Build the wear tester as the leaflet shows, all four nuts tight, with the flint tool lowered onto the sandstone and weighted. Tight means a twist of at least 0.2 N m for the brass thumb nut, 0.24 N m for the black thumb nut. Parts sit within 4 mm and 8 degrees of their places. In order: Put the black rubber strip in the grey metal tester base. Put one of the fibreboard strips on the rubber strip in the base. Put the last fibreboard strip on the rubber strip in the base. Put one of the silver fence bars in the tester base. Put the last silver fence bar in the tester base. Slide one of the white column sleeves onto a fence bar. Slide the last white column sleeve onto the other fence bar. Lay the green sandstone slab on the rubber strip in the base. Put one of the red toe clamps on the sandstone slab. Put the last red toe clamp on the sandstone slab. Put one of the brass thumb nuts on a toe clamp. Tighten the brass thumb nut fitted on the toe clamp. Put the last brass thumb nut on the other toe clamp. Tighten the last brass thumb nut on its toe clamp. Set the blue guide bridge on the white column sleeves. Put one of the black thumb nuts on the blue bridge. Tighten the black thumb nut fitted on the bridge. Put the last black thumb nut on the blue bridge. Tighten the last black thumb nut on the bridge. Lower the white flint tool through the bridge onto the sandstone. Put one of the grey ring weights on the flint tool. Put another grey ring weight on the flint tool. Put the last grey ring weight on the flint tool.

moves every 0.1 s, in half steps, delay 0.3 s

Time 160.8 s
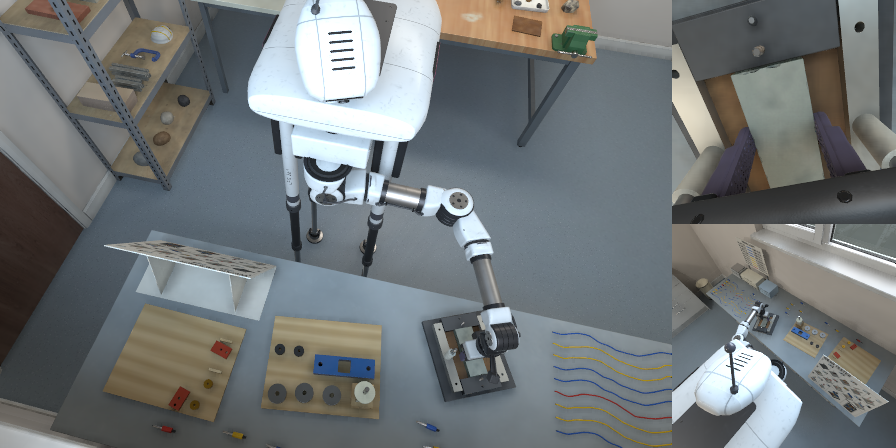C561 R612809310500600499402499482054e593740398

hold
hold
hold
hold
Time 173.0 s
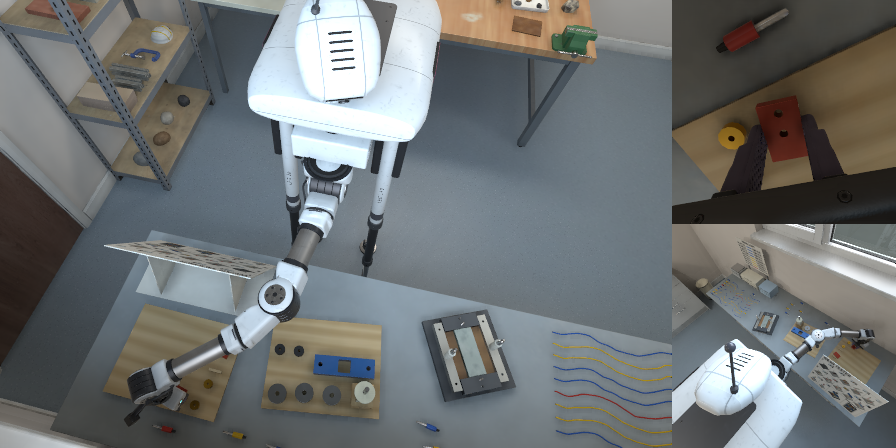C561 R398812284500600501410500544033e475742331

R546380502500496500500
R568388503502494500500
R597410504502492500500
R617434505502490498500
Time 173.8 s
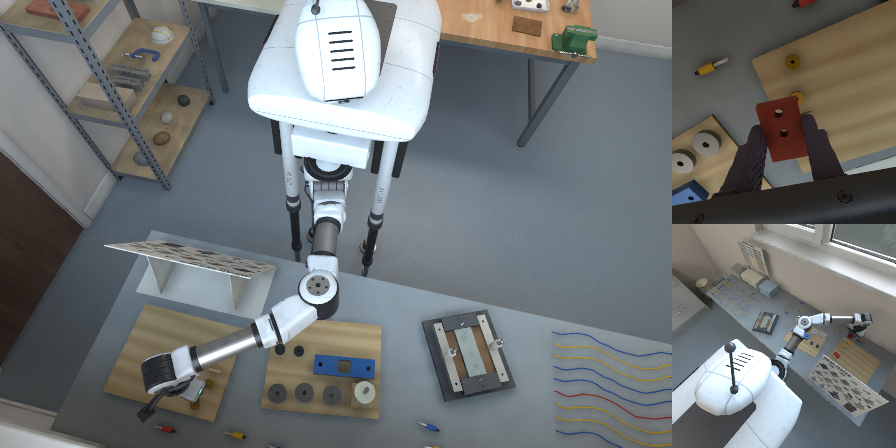C561 R422775285500600500407500538033e500722327

R639498507502488500500
R639496507502488498500
R639496507502488498500
R639498505500488500500
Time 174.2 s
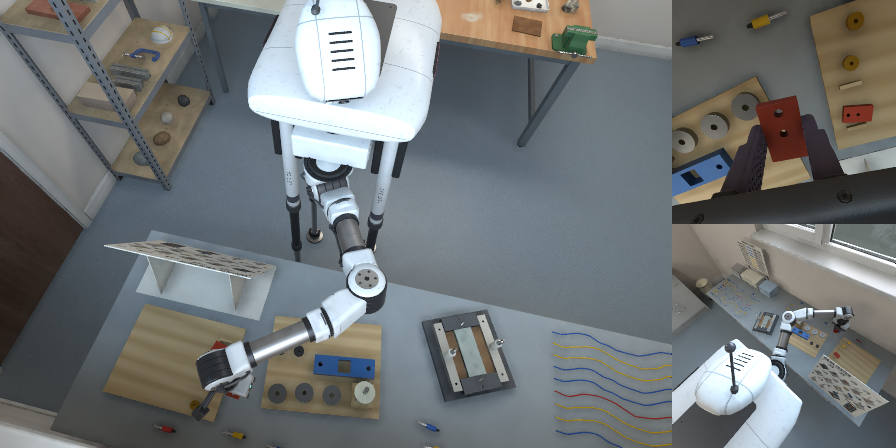C561 R450773286499600500405499530033e527719330

R639498505500490500500
R637498507502490500500
R637496507502488500500
R637496507500488500500
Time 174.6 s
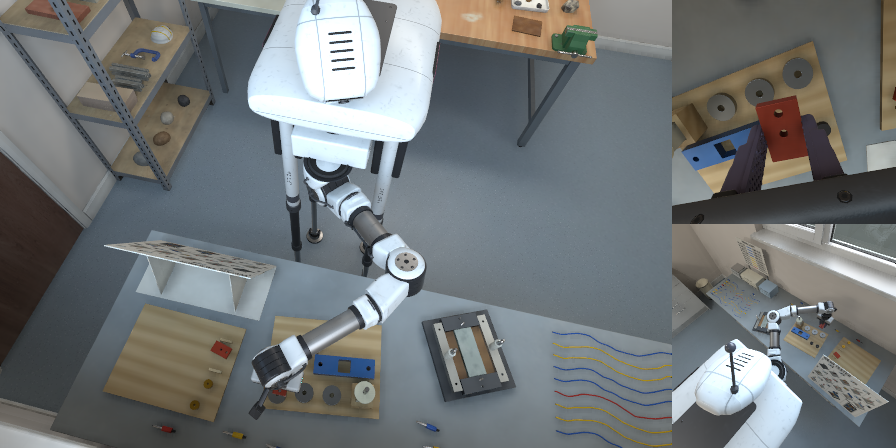C561 R479772287499600499402500522033e550718340

R637496505500488498500e568508566
R637496507500488498500
R637496507500488500500
R637496507500488500500
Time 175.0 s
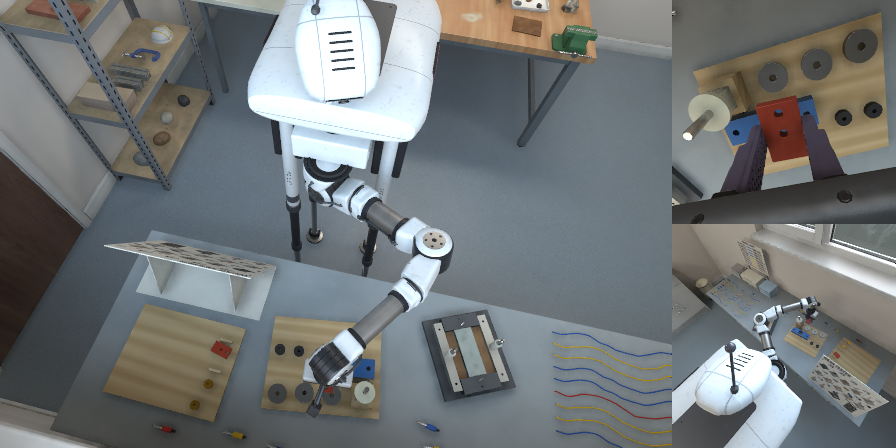C561 R507771289499600500401499514033e567718354

R637496505500488500500
R637496505500488498500
R637496507500488498500
R637496507500490498500
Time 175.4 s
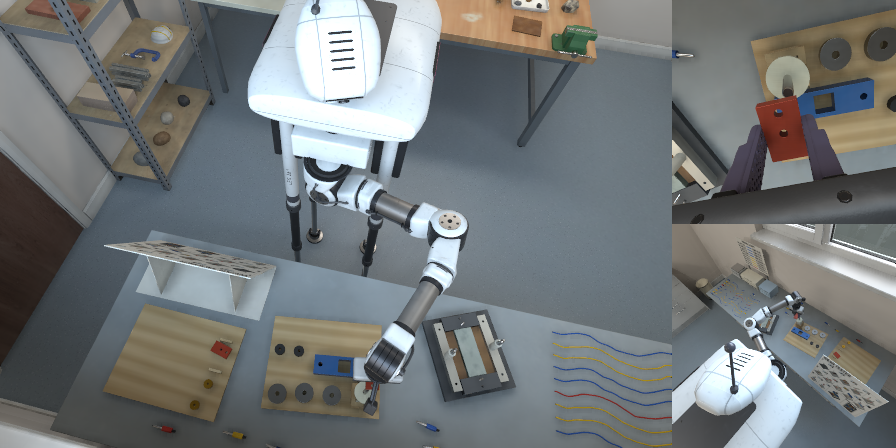C561 R536770290499600500400499505033e579720368

R637496507500490500500
R637498507500488500500
R637500507500488500500
R635504506500488498500
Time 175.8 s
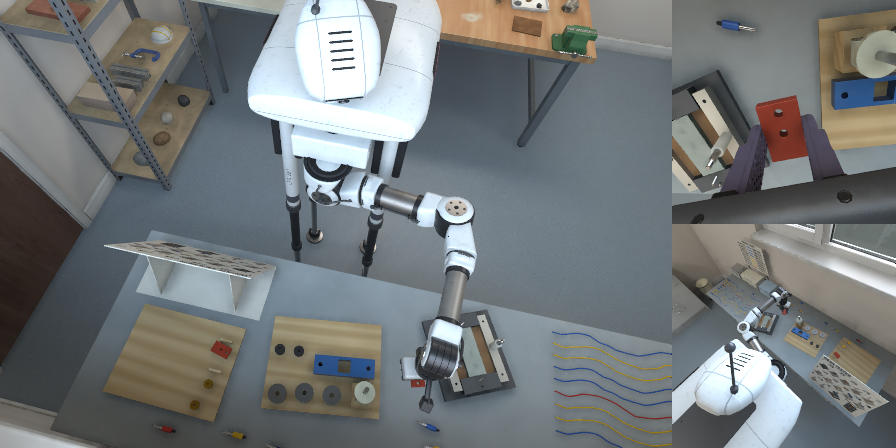C561 R564770291499600500400499497033e585720378

R633518506500488498500
R625540505498490498500
R607572504498492498500
R585594502500494498500
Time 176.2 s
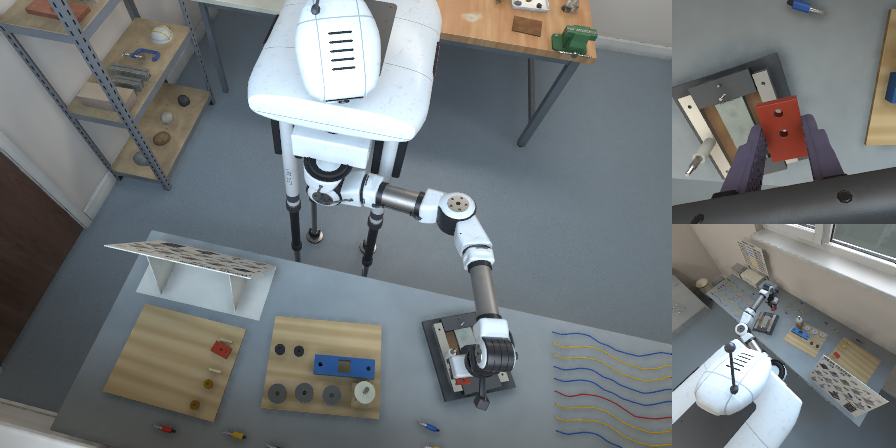C561 R593770292499600500401499489033e587722382

R553602501500496498500
R527594498
R508572499
R500546498
